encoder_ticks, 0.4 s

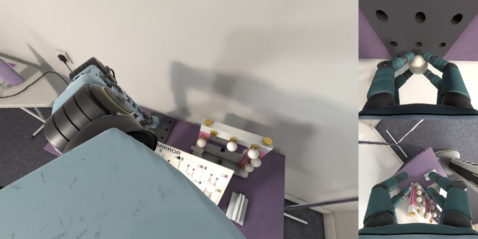R joints 68 57 -64 106 -99 101 51, 464 -260 1183, -1 0 -100, -100 9 1, 39, tips 18 -27 131, 19 28 131, -19 27 131, -19 -27 131. L joints 23 71 -97 78 -23 -26 54, 299 546 816, 44 29 -85, -54 84 1, 13, tips 19 14 130, 19 -15 130, -19 -15 130, -19 16 130. Torso joints 914. Base. Head 52 56. Camera 97 57 1602, 34 44 -83, 79 -61 0
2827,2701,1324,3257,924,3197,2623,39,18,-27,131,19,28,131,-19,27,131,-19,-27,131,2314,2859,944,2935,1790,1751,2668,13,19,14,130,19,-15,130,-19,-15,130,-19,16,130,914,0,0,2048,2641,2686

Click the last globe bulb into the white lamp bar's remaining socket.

2827,2701,1324,3256,923,3197,2622,39,18,-28,131,19,27,131,-19,28,131,-19,-28,131,2449,2970,882,3172,2037,1633,2163,0,19,5,127,19,-1,124,-19,-1,124,-19,1,124,914,0,0,2048,2639,2685
